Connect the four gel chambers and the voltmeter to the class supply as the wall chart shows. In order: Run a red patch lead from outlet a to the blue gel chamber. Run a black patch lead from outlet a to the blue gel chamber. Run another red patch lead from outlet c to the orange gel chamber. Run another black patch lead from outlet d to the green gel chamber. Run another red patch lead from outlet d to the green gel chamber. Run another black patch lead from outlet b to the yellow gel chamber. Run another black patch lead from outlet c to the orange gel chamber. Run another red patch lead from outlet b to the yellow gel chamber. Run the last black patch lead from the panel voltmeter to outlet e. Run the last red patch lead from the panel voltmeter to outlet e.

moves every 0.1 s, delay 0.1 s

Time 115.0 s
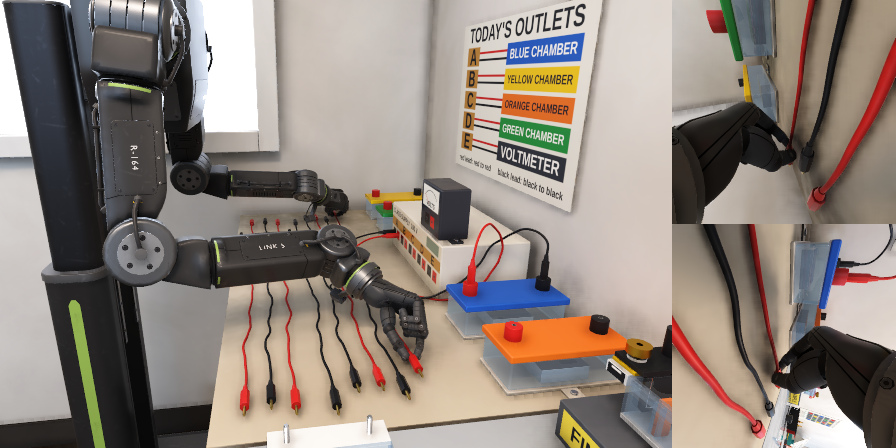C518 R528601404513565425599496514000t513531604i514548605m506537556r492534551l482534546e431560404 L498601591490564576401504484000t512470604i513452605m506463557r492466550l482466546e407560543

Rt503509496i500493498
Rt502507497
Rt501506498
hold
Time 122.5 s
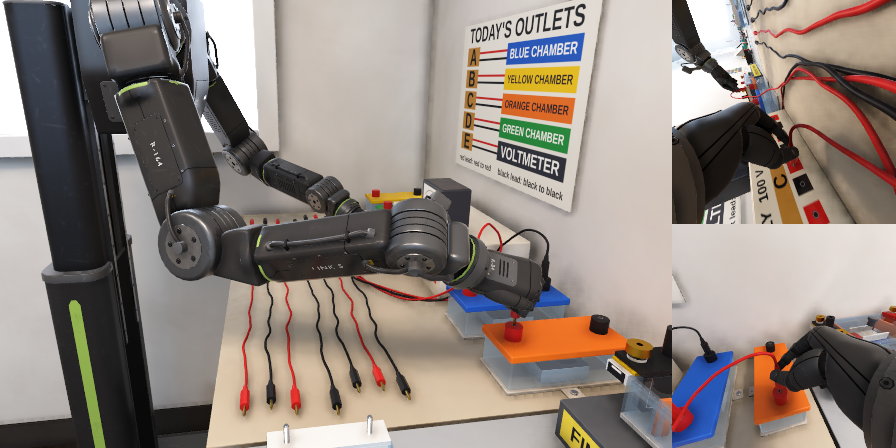C518 R560572394534572561592489461000t516533604i515549606m506537556r492534550l482534546e455556401 L530594492583555508491499600000t517469604i515452605m506463557r492466550l482466545e438550559

hold
hold
R499501500t497503499i500496499m500500506r500499505l500499504 L501499500t497497499i499502499m500500505r500501505l500501504
R499502500t497506498i500492497m500500503r500500502l500500502 L502499500t497493498i500506498m500500503r500500502l500501502
R499504501m500500499r500501499l500501500 L503500501m500500499r500499499l500500499
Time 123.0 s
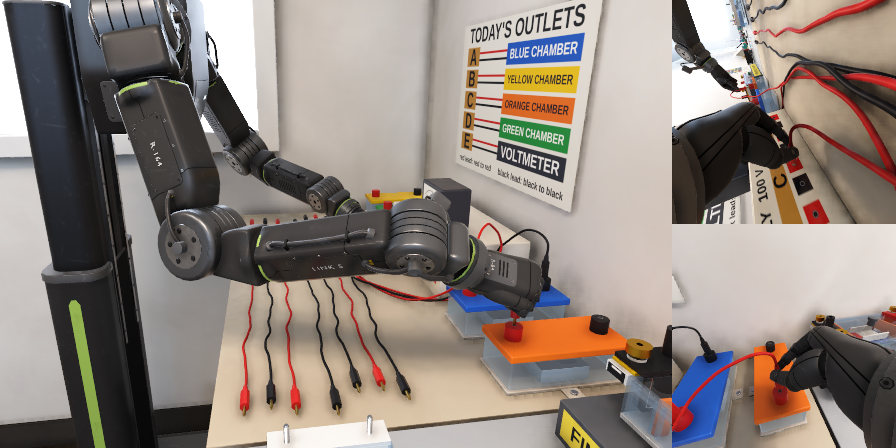C518 R560572394534572561592489461000t516533604i514549606m506537558r492534552l482533547e455556401 L530594492583555508491499600000t516469604i515452605m506463558r492466551l482466546e439550559

R499505501m500500497r500500498l501500498 L505500501r500500498
R499508501t499509497i501491497m500500497r500500498l501500498 L508500502t500493498i501508497r500500498
R500511500t500510496i502489496m500500497r500500498l500500498 L511499502t500492497i501510496m500500497r500500498l500499498
R500512500t500512496i502488496 L512500502t500490497i501511496
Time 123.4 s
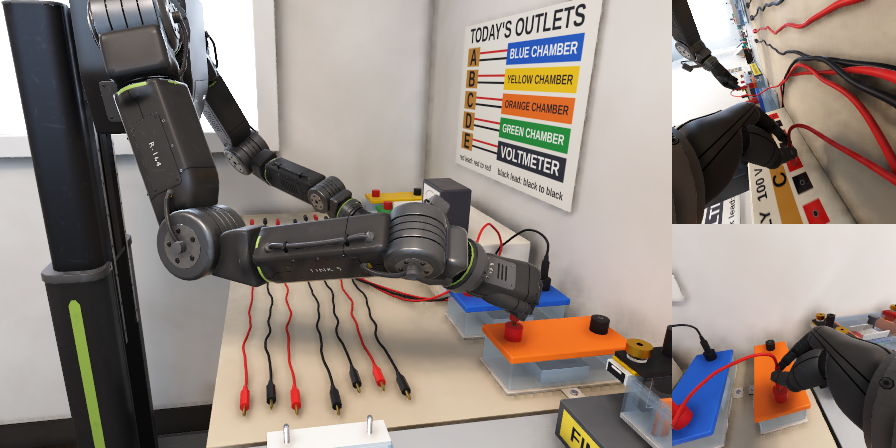C518 R560574394534572561592489461000t515533604i513549605m506537557r492534551l482533546e454556401 L531594492583555508491499600000t515468604i514452605m506463557r492466551l482466546e440549559

R500513501t500513495i503486495m500500498r500500498l500500498 L513499502t500488496i501512496r500500498l500499498
R500514501t499514494i503484494m500500498r500501498l500501498 L513500502t499487495i502513495m500499498r500499498
R500513501t499514494i502483493m500501498 L514500503t499486494i502515494
R500512502500500501500
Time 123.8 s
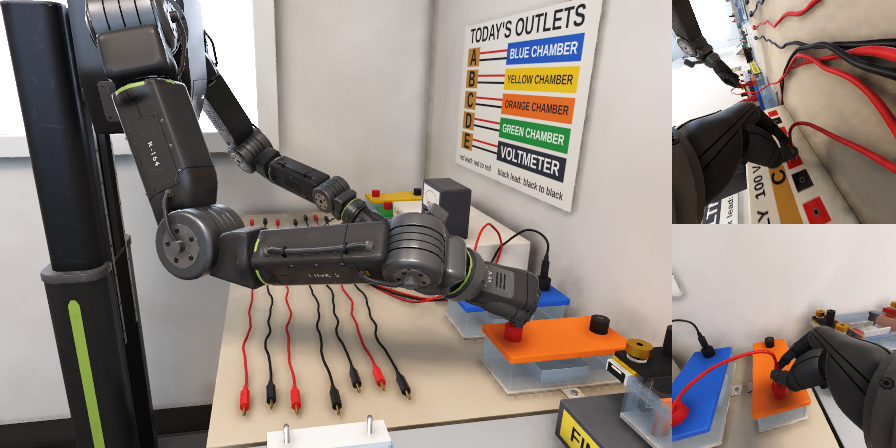C518 R560576394535571561591488461000t517534604i516549606m506537554r492534549l482534544e455556401 L534594492583556508491500600000t517468604i514452605m506463554r492465548l482465543e443548559

R501511502t497513495r500501499l500501499 Li502513495r499499499
Lt496492498i501507498
Lt496494498i501505498m500501502r500500501l501500501
hold
Lm500501503r500501503l501501502
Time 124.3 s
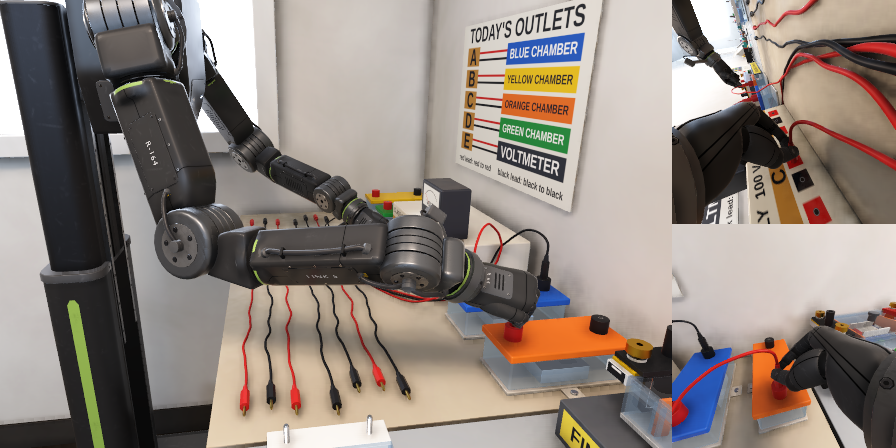C518 R560576394536571561591487461000t516535604i513550606m506538553r492536547l481535543e455556401 L534594492583556507492500600000t517468604i514452605m506462554r491464547l482465543e444548559

R501510501 L509500502
R501506501 L505500501
R501502501 L501500501
R501498501 L497500500
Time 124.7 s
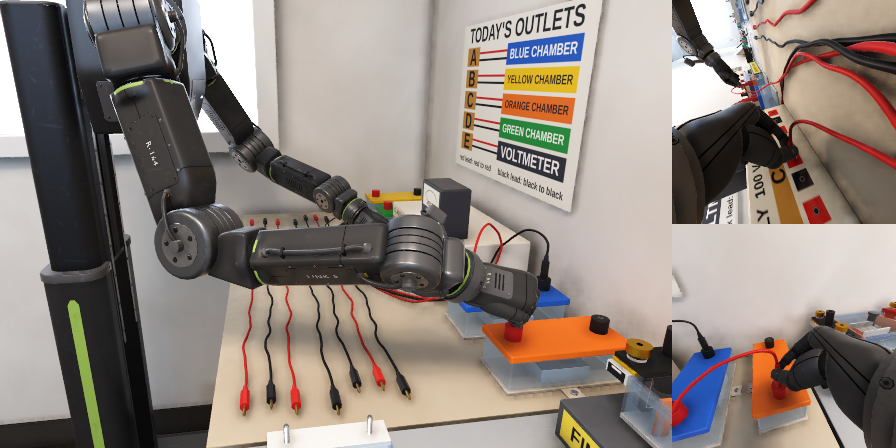C518 R560576394536571561591487461000t516535604i514550606m506538553r492536547l481535543e455556401 L534594492583556507491500600000t517468604i514452605m506463556r492465550l482466545e444548559

R500496501 L496499500
L496499500t498494498i501507498m500500501l500500501
R499497501 Lt499493498i501508498
Rt500515494i503485494 Lt499492497i501510497m500500499r500500499l500500499
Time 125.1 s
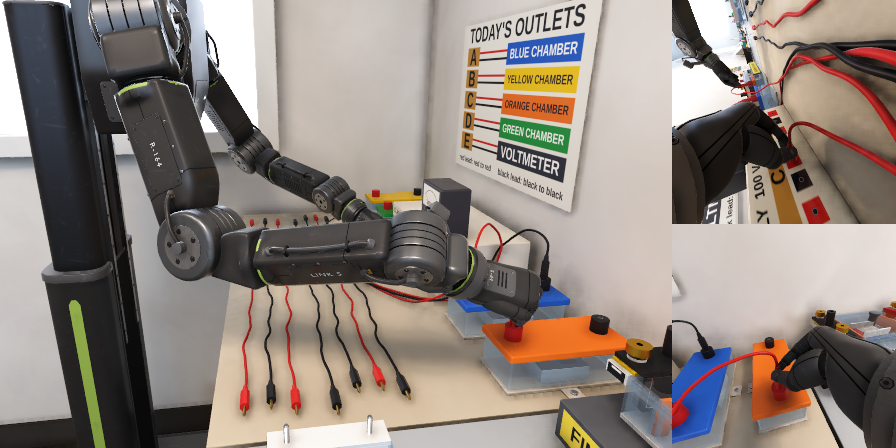C518 R560576394534572561591489461000t515533604i513548605m506538553r492536547l481535543e454556401 L533594492583556508491499600000t515468604i514451605m506463557r491465550l482466545e442549559

Rt500514494i502487495 Lt500494498i501507498m500500498r500499498
R499498501t501512495i502489496 L498499500
Rt500510497i501491497 Lt500495499i501505499
Rt500503499i501497499 Lt500498500i500502500m500500501r500500501
Rt500499500i501500500 Lt500501500i500499500l500500501
Rt500499500i500501500 Lr500501501
Rt500498500i500501500 Lt500502499i500498499
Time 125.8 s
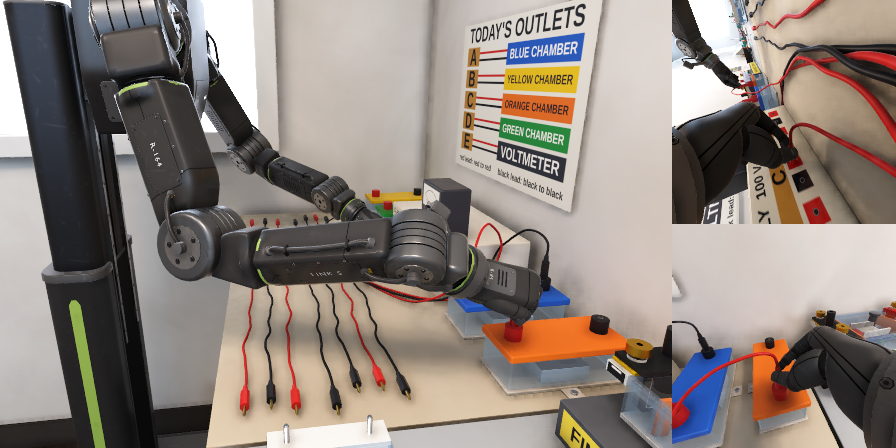C518 R560575394534572561591489461000t514532604i514550606m506538553r492536547l481535543e454556401 L533594492583555508491499600000t515469605i513451606m506463556r492465550l482466545e441549559

Rt501498500i500502500 Lt500502500i499497500
Rt500494500i500505500m500500501r500499501l500499501 Lt500504500i499496500
Rt499494500m500501503r500499504l501498502 Lt499504500m500500502r500500502l500500501
Ri499502500m500498506r500499503l501498504 Lt499504500i500498500l501501502
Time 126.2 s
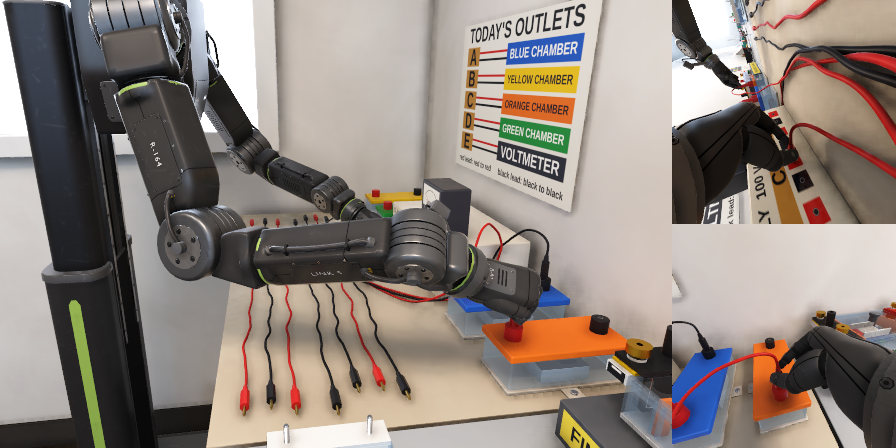C518 R560575394534572561592489461003t515529604i514552606m506538553r492536547l481535543e454556401 L533594492583555508491499600003t515472604i513448605m506463556r492465550l482466545e441549559

Rt499497500m500498506r500499506l500499503 Lt498503500l501501502
R498498500m499499506 L498498501i500499500m499500502r500500502l501501502
R496491499498500500500t499499500m499499503r500499504l500500504 L491492501499498500500
R493483497494499499500m500500502 L484484503499496500500m500500502r500500502l500500502
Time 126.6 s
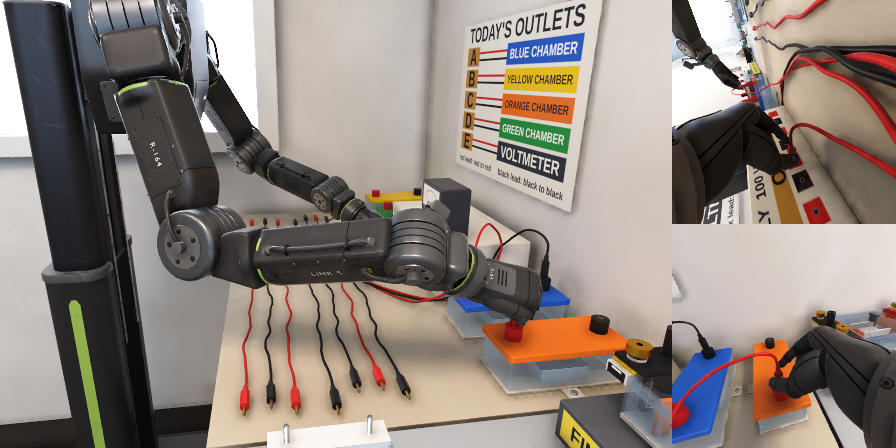C518 R560575394534572561592489461008t513524604i513555606m506536560r492534553l482533546e454556401 L533594492583555508491499600008t513476604i513446605m506463559r492465552l482467548e441549559

R491478497488499499500m500500501l501499502 L476477509499490501500m500500502
R489477499483498498500m500501501l500500501 L471474516499484502500r500500501
R487479502479498498500 L470475526499480502500m500500502r500501501l500500501
R487481505477498498500 L471477533499477502500
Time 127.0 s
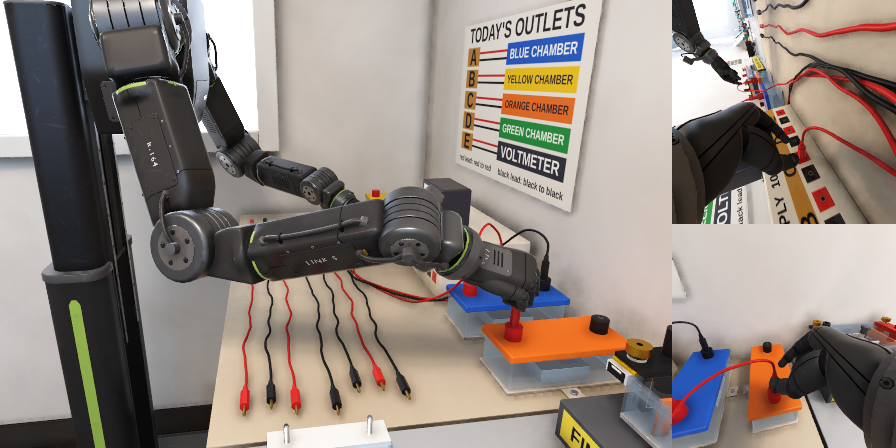C518 R558570393534578553592484464008t513524604i513555606m505536562r492533555l482533550e452556399 L526588494581557514482501598009t513476604i513445605m505464561r492465554l482467549e432552559

R486483507477498498500 L473481539499476502500
R485485509477498498500 L475484541499476502500
R483487511477498499500 L477487543499476502500
R481489512477499499500 L478490544499476502500
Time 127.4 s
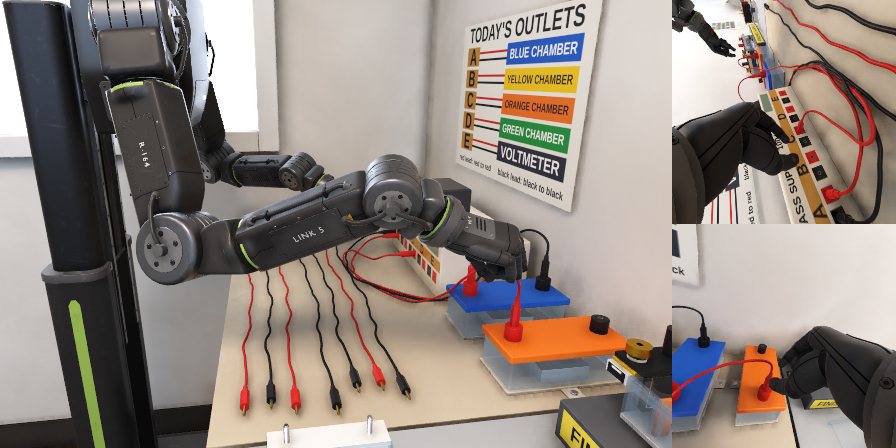C518 R554564394536588532592473471009t513524604i513555606m505537562r492533555l482533550e448557398 L517581506574559533458501591009t513476604i513445605m505464562r492466555l482467550e416555557

R480491513477499500500 L479492545499475501500
R479494513477499500500 L481494545500475501500
R478497513476499501500 L482496545500476501500
R476501513476499502500 L483497545500476501500
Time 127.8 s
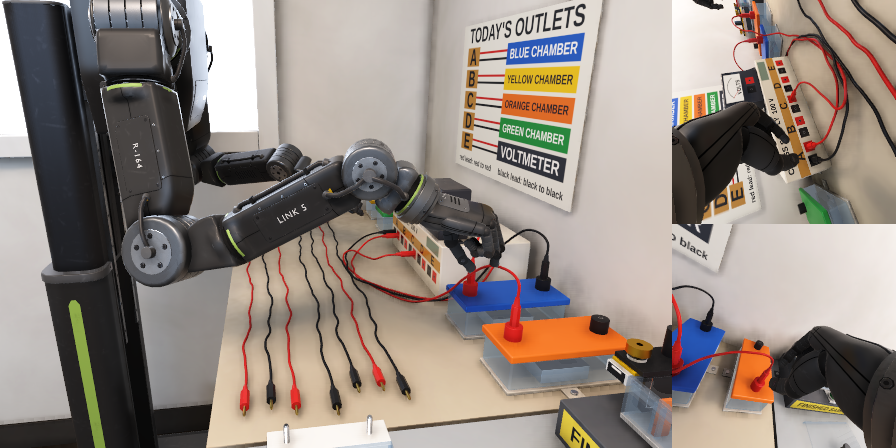C518 R548561397536593508592466481009t513524604i513555606m505537562r492533555l482533550e442558400 L510578521561561550436502577009t513476604i513445605m505464562r492466555l482467550e405556554

R476505511477499503500 L484499546500476501500
R475509509477500503500e478504510 L485500546500476501500
R476512506477499504500e477503510 L485502545500476500500
R476515503477499505500e478502508 L486503545500476500500
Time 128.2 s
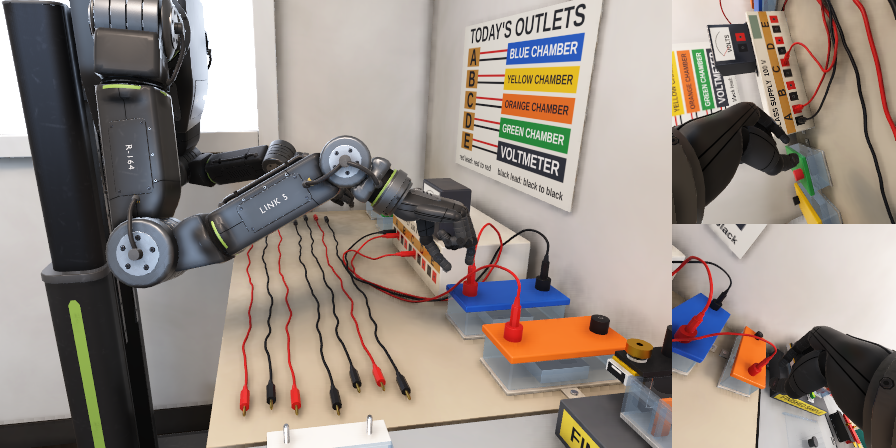C518 R540563400534593483593464491009t513524604i513555606m505537562r492533555l482533550e435560402 L504577536545562564418501557009t513476604i513445605m505464562r492466555l482467550e397556549

R477519501478499506500e479500504 L487504545500476500500
R478522498478499507500 L488506545500476500500
R480525496478499508500 L488507545500476500500
R481527494478498509500 L489509545500476499500
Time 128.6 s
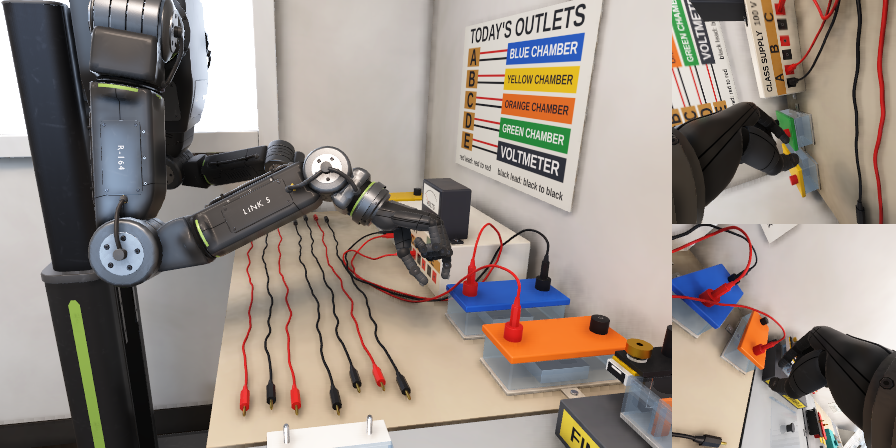C518 R532568399529587460595469501009t513524604i513555606m505537562r492533555l482533550e428560404 L499579551527563573406501533009t513476604i513445605m505464562r492466555l482467550e394557545

R482529493479498510500 L490511544500476499500
R483530492479497511500 L490513544499476499500
R485532491480496511500 L491516542499476499500e512504496
R486534491481496511500 L492519540499477499500e514503501
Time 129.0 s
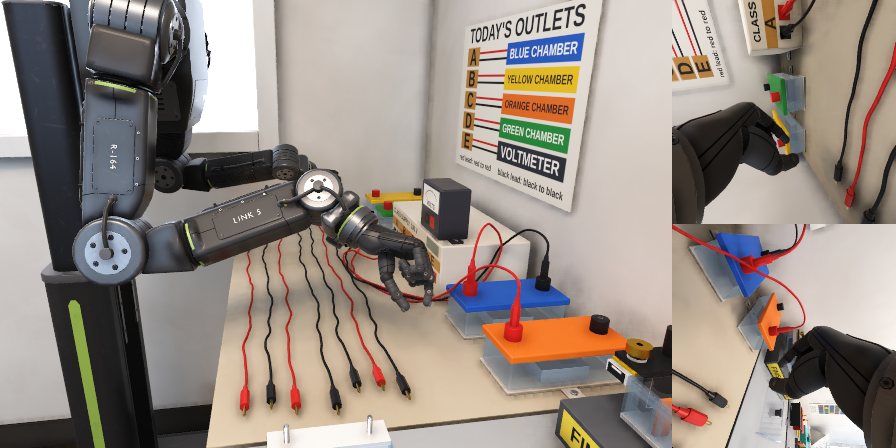C518 R526577397521577440598480509009t513524604i513555606m505537562r492533555l482533550e423560403 L495582566507563577400502507009t513476604i513445605m505464562r492466555l482467550e395558540

R489534493485497509500 L494522533500481499500e513503502
R491531495489497507500 L495523525500487499500
R494523497493498504500 L497519515500492500500
R496515498 L498512508500496500500
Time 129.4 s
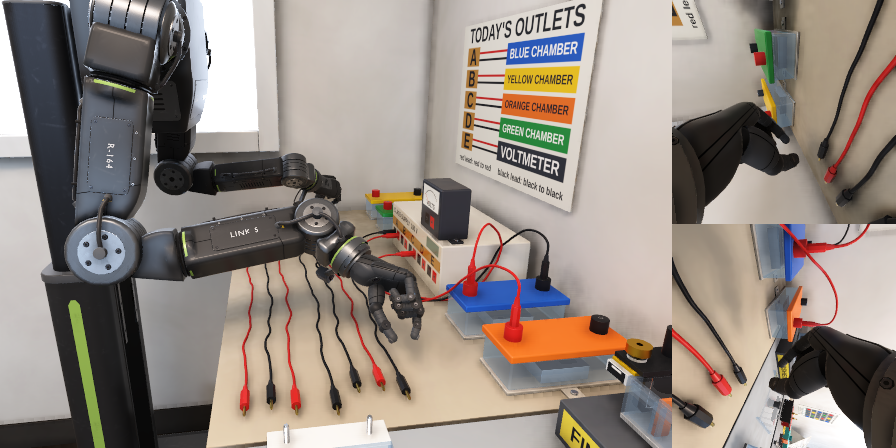C518 R523588394516567427599493516009t513524604i513555606m505537562r492533555l482533550e421559402 L493589578490564576401503485009t513476604i513445605m505464562r492466555l482467550e399559540

L499506504
L499503502
R499501500
hold
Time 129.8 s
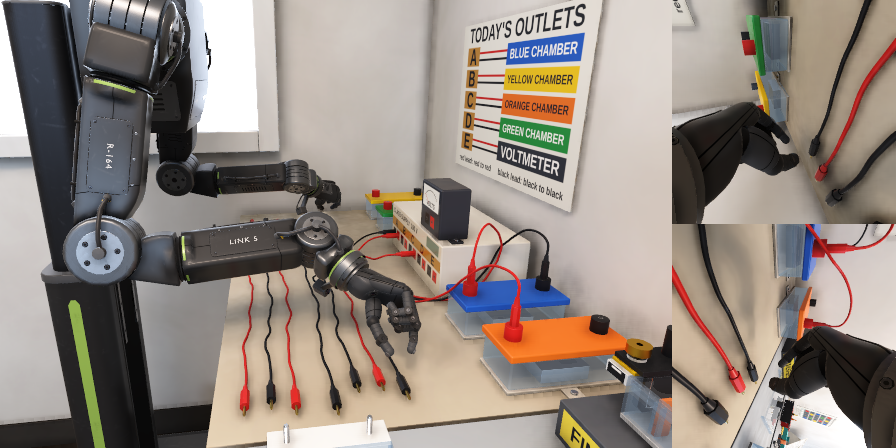C518 R522592393516565425598496517009t513524604i513555606m505537562r492533555l482533550e420559403 L492592580488564576402503481009t513476604i513445605m505464562r492466555l482467550e400559540

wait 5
R500499499
hold
hold
hold
R499512499 L499511498500501500500
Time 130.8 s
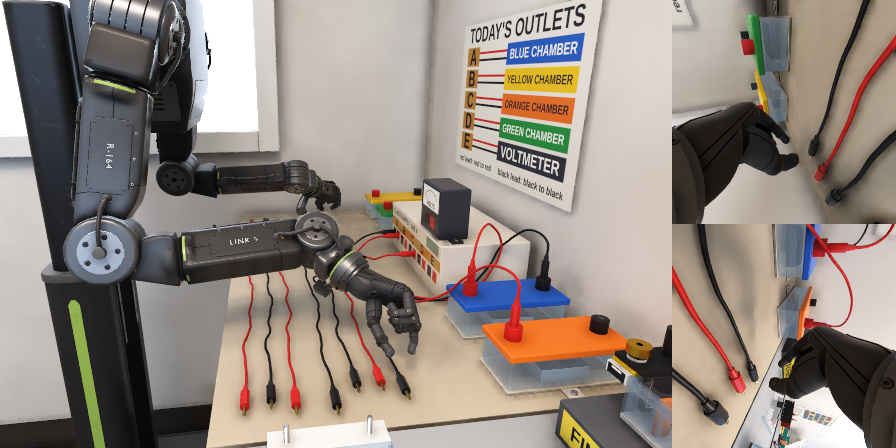C518 R522592393516565425598496517009t513524604i513555606m505537562r492533555l482533550e420559403 L492592580488564576402503481009t513476604i513445605m505464562r492466555l482467550e400559540

R499523499500501500500 L498522496500503500500
R500528499e505500500 L498527496
R500524500e506500498 L499524497500503500500
R500516499 L499516498
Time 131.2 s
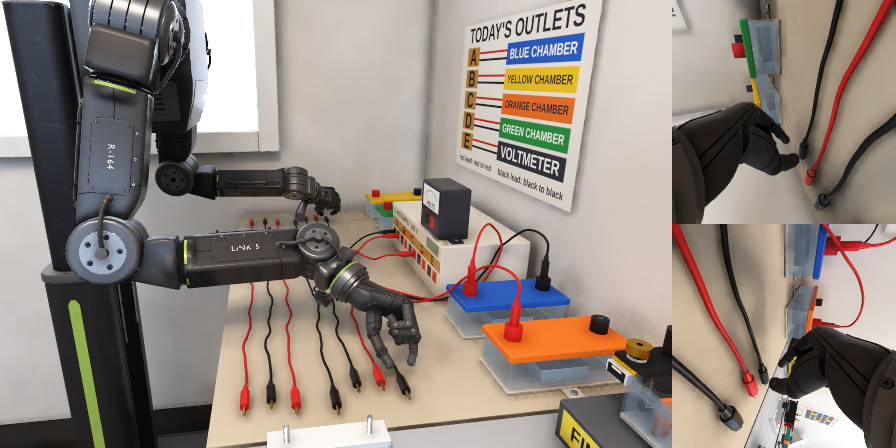C518 R522598393515565425599496516009t513524604i513555606m505537562r492533555l482533550e421559404 L492598579489564576401503483009t513476604i513445605m505464562r492466555l482467550e400559539

R499510500500500500500 L499509499
L499504500
hold
R499501500
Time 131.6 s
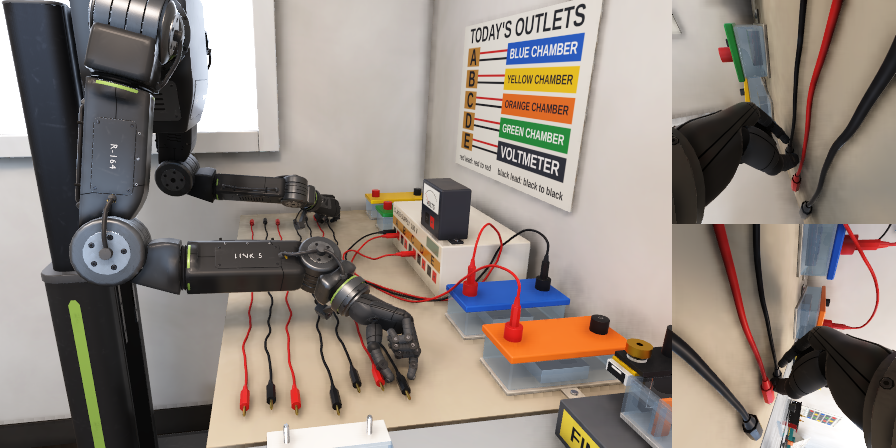C518 R522602393515564425599496516009t512524604i513555606m505537562r492533555l482533550e422559403 L492602579490564576401503485009t513476604i513445605m505464562r492466555l482467550e400559539

hold
hold
Rt502499500
hold
